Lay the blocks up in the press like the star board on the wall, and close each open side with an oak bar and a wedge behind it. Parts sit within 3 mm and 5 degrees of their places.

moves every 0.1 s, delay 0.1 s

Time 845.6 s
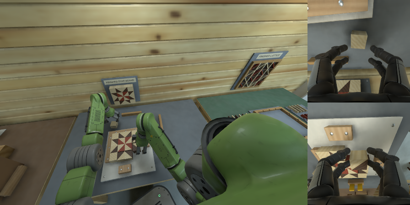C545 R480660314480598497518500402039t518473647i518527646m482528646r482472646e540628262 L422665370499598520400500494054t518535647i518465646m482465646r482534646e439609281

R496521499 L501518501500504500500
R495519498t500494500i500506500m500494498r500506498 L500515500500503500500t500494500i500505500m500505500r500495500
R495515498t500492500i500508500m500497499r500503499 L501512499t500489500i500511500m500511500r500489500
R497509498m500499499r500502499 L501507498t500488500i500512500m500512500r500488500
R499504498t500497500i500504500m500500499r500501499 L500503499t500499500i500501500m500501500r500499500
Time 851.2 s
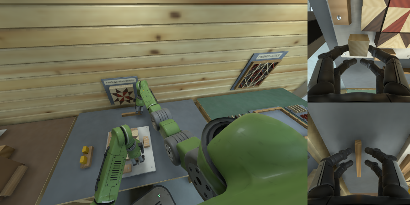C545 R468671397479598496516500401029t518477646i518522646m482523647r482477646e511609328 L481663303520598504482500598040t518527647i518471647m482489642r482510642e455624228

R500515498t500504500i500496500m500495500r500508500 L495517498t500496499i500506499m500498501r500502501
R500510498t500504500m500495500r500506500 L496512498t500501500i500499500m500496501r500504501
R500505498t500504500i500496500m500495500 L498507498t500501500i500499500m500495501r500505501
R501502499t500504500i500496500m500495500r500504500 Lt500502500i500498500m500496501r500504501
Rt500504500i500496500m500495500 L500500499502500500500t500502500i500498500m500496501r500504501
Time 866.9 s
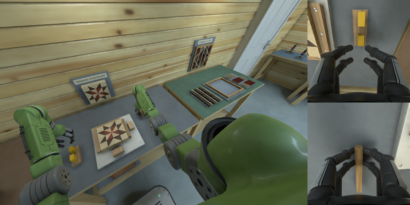C545 R476677394500600500410500457014t518486646i518516646m482515646r482485646e510615323 L370653319500600500416500445028t518522646i518478646m482478646r482522646e417611260

R500485486500489500500i500488496r500514495
R499478481500485500500r500513495
R499473478500483500500
R499471477500481500500
R499473477500481500500
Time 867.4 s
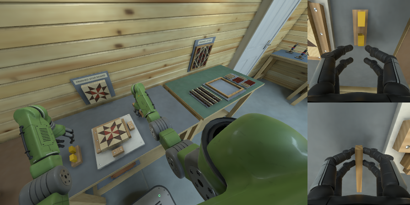C545 R475668386500600501421500439013t518486646i518516646m482515646r482486646e511616317 L370653319500600500416500445028t518522646i518478646m482478646r482522646e417611260

R498478477500481500500
R498487477499480500500t500507497i500489496m500488496r500512496
R498495476499480499500
R499499476500481499500
R499500477500481500500
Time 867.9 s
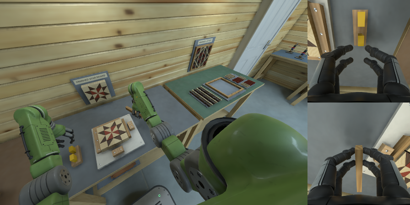C545 R474659375500600501447500415013t518486646i518516646m482515646r482486646e512615309 L370653319500600500416500445028t518522646i518478646m482478646r482522646e417611260

R499499477499481500500
R499499477499480500500i500490496r500511495
R499500477500481500500m500489495
R499500477500481500500
R498500477500481500500
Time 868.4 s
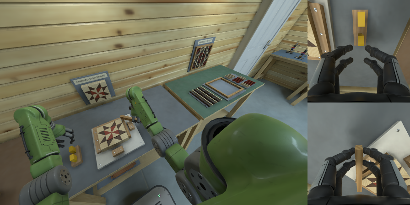C545 R473659363500600501480501402013t518486646i518516646m482515646r482486646e515617300 L370653319500600500416500445028t518522646i518478646m482478646r482522646e417611260

R498499477500481500500
R499499477499481500500t500508497i500488496m500487495r500513495
R499499477499481500500i500488495m500486495
R499500478500481500500
R499500477500481500500
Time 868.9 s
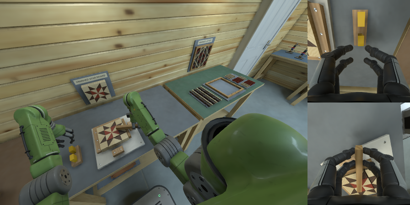C545 R472659351500600501515501401013t518486646i518515646m482515646r482486646e518617291 L370653319500600500416500445028t518522646i518478646m482478646r482522646e417611260

R499499478500482500500
R499499480500484500500e505495489 Le499501501
R500500485499487500500e503497492
R500500488499490500500e502501495
R500499493499494500500
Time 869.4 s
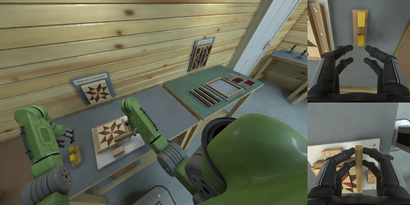C545 R471660341500600501545501411013t518486646i518515646m482515646r482486646e521617284 L370653319500600500416500445028t518522646i518478646m482478646r482522646e417611261

R500499496500497500500
hold
hold
hold
R501508498499499500500 L500510497
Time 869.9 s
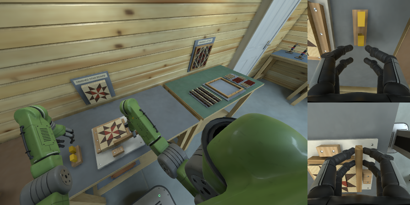C545 R471660339500600501550500414013t518486646i518515646m482515646r482486646e521617283 L370653319500600500416500445028t518522646i518478646m482478646r482522646e417611261

R501517498 L499522496
R501522499500499501500 L499528496
R500522499 L500526497t500498500i500502500m500502500r500498500
R501519499 L501522497t500492500i500508500m500508500r500492500
R501514499500500500500t500506497i500491497m500490496r500510496 L501516498t500499500i500502500m500502500r500498500
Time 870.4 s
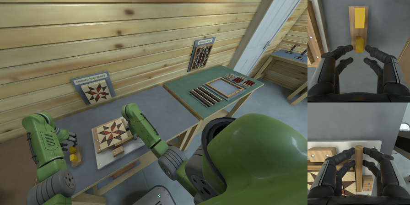C545 R471670338500600500552500414013t518486646i518515646m482515646r482486646e522622282 L370665318500600500416500445026t518521646i518479646m482479646r482521646e417617259

R501508499t500502499i500497499m500497499r500503499 L501508499t500495499i500508498m500508498r500492498
R501503499t500499500i500501500m500501500r500499500 L501503499t500497500i500503500m500503500r500497500
R502499498502500501500t500499500i500501500m500501500r500499500 Li500504500m500504500r500496500
R503498497504500503500t500498500i500502500m500502500r500498500 Lt500502500i500498501m500502501r500498501
R505497499509499506500t500498500i500502500m500502500r500498500 L501498499t500498499i500503499m500502499r500498499
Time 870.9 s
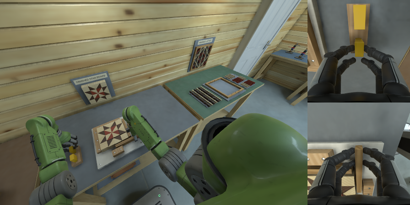C545 R471672338499600502551502414017t518484646i518517646m482516646r482484647e523624281 L370668318500600500416500445016t518516647i518484646m482486646r482514646e418620258

R507496503514497508500t500494500i500506500m500505500r500494500 Lt500493497i500509496m500507497r500493497
R507495505515495509500t500489500i500511500m500511500r500489500 L501495499t500488496i500516494m500513494r500487494
R506495507514492510500t500484500i500516500m500516500r500484500 L501492499t500488496i500516494m500513495r500487495
R502495507512489509500t500487500m500514500r500486500 L501487500i500516494
R499496506510486508500t500492500 L501483500
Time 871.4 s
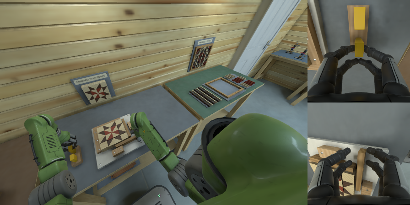C545 R473670341482596523557529423043t518471647i518530646m482529647r482471647e532631272 L370666318500600500416500445013t518515646i518485646m482494643r482506643e417619259

R496497503507484506500 L504484501500503500500
R495498501504483504500 L507487502499507501500
R492498497502485502500 L511485503499511501500
R488499494501489501500 L514481505500515501500
R477499487 L517482506500517501500
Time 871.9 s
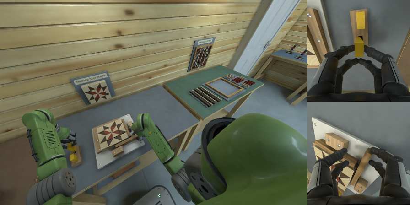C545 R469669342468591525572540444054t518466646i518535646m482535646r482465647e536633268 L373658319499600499410499456013t518515646i518485646m482494643r482506643e418615260

R468499481 L518487507499518501500
R466500479i500500501 L518493507499519501500
R469500481 L518497507499520501500
R479499487 L518499506500519501500
R489499493 L517499506500518501500
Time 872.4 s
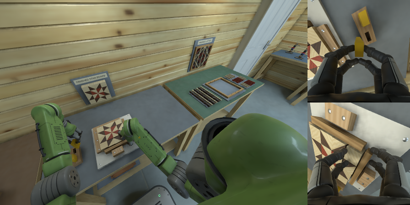C545 R454669333467591524574540446054t518466646i518536647m482535646r482465647e531633270 L382654323497600499401496489013t518515646i518485646m482494643r482506643e423612261

R496499497 L512499503500511501500
L505499501500504500500
hold
hold
hold
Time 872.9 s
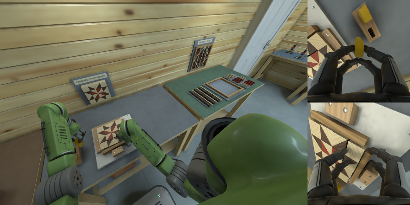C545 R451669332467591524574541446054t518466646i518535647m482535646r482465647e530633271 L385653325496600500400496502013t518515646i518485646m482494643r482506643e426612261

hold
R501499499 L508499502500508501500
R501498499 L516499505500516502500
R504494499 L519499506500519502500
R508490499t500503500i500497500m500497500r500503500 L519499506501519501500
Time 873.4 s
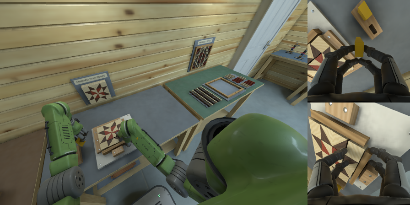C545 R452669332467591524574541446054t518466646i518535647m482535646r482465647e530633271 L389654326494600500402494517013t518515646i518485646m482494643r482506643e428612261

R508484501500503500500t500508500i500491500m500492500r500508500 L518499507501520501500
R508480503499507499500t500512500i500487499m500488500r500512500e498498502 L518500506500520501500e509497500
R509475506498511498500t500502500i500496499m500497500r500503500e496500504 L518499506500519501500e509496499
R511471509497514497500t500506499i500491498m500491498r500509498 L518500507501519501500
R513470510497517497500t500503500i500496500m500497500r500503500 L518499507501519501500
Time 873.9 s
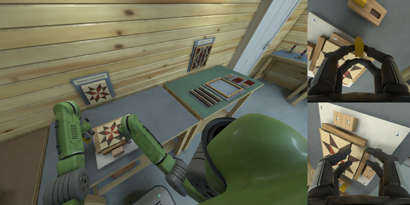C545 R456659334471592526567539437036t518474647i518526646m482527647r482473647e529632272 L398654330493600503414492550013t518515646i518485646m482494643r482506643e432612260

R515471511497519497500t500504499i500496499m500496499r500504499 L518499506501519501500
R516482511497519497500t500506498i500491498m500491498r500509498 L518499506501519501500
R516493511496519497500t500500501i500500501m500500501r500500501 L518499506501519501500
R516499511496519497500t500503500i500495499m500495499r500505499 L518499506501519501500
R515499511496519498500t500498502i500504502m500503502r500497502 L518500506501519501500
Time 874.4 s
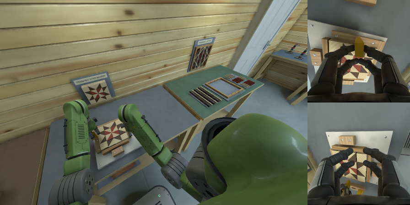C545 R464650340485595527544531416024t518479646i518519646m482520646r482480646e525626277 L408654334493599507437490577013t518515646i518485646m482494643r482506643e437613260

R515499511496519498500i500503501m500502501r500498501 L517499507502519500500
R516500512496520498500 L518499507502520500500
R516500512496520499500t500499500 L518499506501520501500
R516499511497519499500 L518500505501519500500
R516499511497519499500 L517499506502519500500
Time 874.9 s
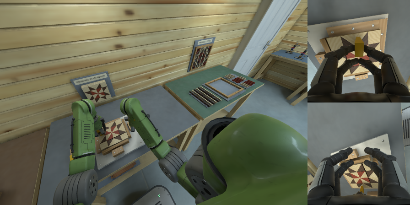C545 R473650347497597523511523403028t518478647i518522647m482521647r482478647e522623281 L417654338495599512468487594013t518515646i518485646m482494643r482506643e440613259

R515499511496519500500 L517499506502519500500
R515499512496519501500 L517499506501519500500
R516500512496519500500 L518499507501519500500
R516500511496519500500 L517499507502519500500
R516499511496519501500 L518500506502519500500
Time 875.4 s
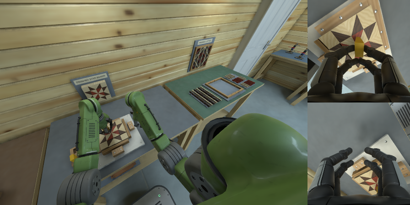C545 R481650353504599516477516404028t518478647i518522647m482522647r482478647e521620286 L426654342500599515503485599013t518515646i518485646m482494643r482506643e442612260

R516499511496519502500 L517500505502519500500
R516499512497519502500 L517499506502519500500
R516499512497519501500 L517499506501519499500
R516499511496519502500 L517499507501520499500
R516499511497519503500 L517499507502519499500
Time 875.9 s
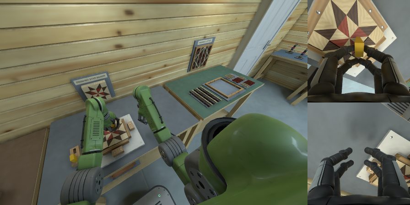C545 R490650360505600507445508417028t518478647i518522647m482522647r482478647e522617292 L435654346506598516537483591013t518515646i518485646m482494643r482506643e444612262

R516499511497518502500 L517499506502519499500
R516499510498517502500 L517499506501519499500
R514499509498516502500 L517499506501519499500
R511499507498513502500 L517499506502519499500
R508498505499510502500 L517499506502519499500
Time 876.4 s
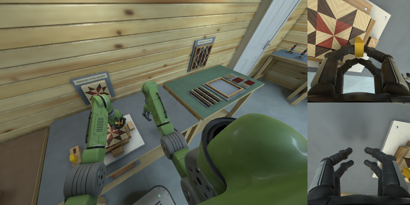C545 R497650365501600501421501438028t518478647i518522647m482522647r482478647e524616298 L445654350513598515566480572013t518515646i518485646m482494643r482506643e446609265

R505499502500506501500 L516499506501518499500
R502499501500503501500 L514499505501517499500
L511504503501513499500
L508507502501509499500
R500499498 L505506501501506499500
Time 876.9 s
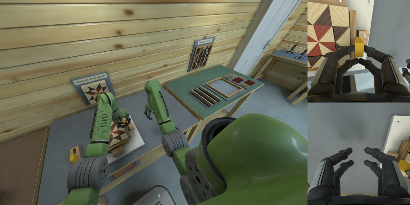C545 R499650367499600500416499445028t518478647i518522647m482522647r482478647e525615299 L452655353519598512584478550013t518515646i518485646m482494643r482506643e448607269

L503503500
L501501499500501500500
hold
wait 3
L499499498
R499499498 L498499498
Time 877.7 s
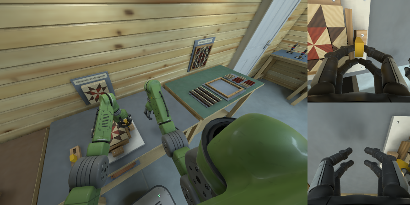C545 R499650367499600500417499445028t518478647i518522647m482522647r482478647e525615299 L454657354520597511586477546013t518515646i518485646m482494643r482506643e448607270

L498499498
hold
hold
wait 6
L500500498
L500502498500500501500
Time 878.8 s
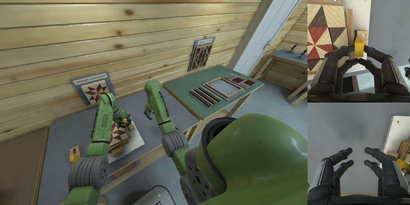C545 R499650367499600500417499445028t518478647i518522647m482522647r482478647e525615299 L453657354520597511586477546013t518515646i518485646m482494643r482506643e448607270

L500504499500499502500
L499505499
L498503498
L497501497
L497500497499500501500
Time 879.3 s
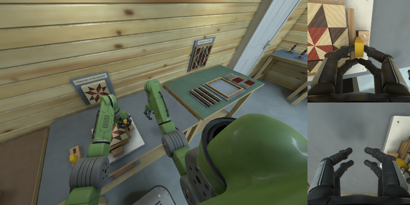C545 R499650367499600500417499445028t518478647i518522647m482522647r482478647e525615299 L453659353518598511586479547013t518515646i518485646m482494643r482506643e448608270

L498500497498500503500
L500499498497500505500
L501499500497500506500
L503499501497500506500
L504500501496500507500
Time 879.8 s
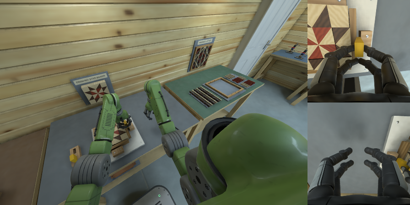C545 R499650367499600500417499445028t518478647i518522647m482522647r482478647e525615299 L452659353511599507587487548013t518515646i518485646m482494643r482506643e449606272

L504502500496500508500
L504503500497500507500t500488495i500515494
L503504500498500505500
L502504500498500503500
L501503499
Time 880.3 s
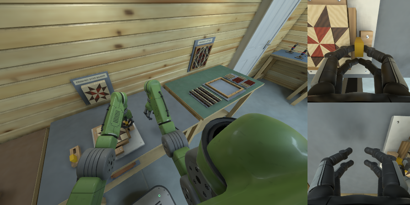C545 R499650367499600500417499445028t518478647i518522647m482522647r482478647e525615299 L454661354499600501588500548013t518514646i518485646m482494643r482506643e453603276

L500502499
L500502499t500490496i500513495m500506497r500494497
Lt500496498i500506498m500503499r500497499
Lt500501500i500499500m500499500r500501500
hold
Lt500502500i500499500m500498500r500502500
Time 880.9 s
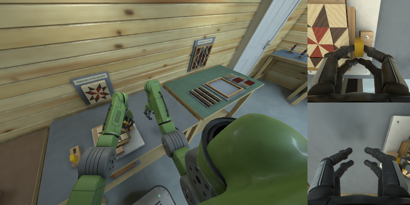C545 R499650367499600500417499445028t518478647i518522647m482522647r482478647e525615299 L454662354499600500588501548016t518516646i518484646m482493644r482507644e454603277

L499499498t500502500i500498500m500498500r500502500
Lt500505500i500496500m500495500r500505500
Lt500505500i500494500m500490502r500510502
Li500496500m500489502r500511502
Li500498500m500491502r500509502
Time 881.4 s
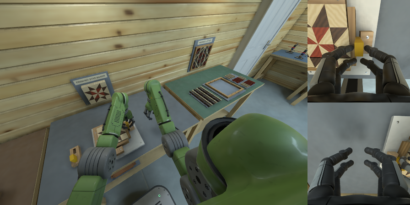C545 R499650367499600500417499445028t518478647i518522647m482522647r482478647e525615299 L454662354499600500588501548026t518521646i518479646m482486644r482514644e454603277

Lr500506501
Lm500497501r500504501
Lm500498501
hold
hold
L500491499
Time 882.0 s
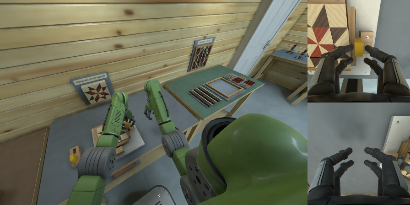C545 R499650367499600500417499445028t518478647i518522647m482522647r482478647e525615299 L454662354499600500588501548028t518522646i518478646m482478646r482522646e454603277

R500498498 L500483499500499501500
L500480498
L498483498
R499499499 L489490500500499499500
R499499499 L481496501e489501505
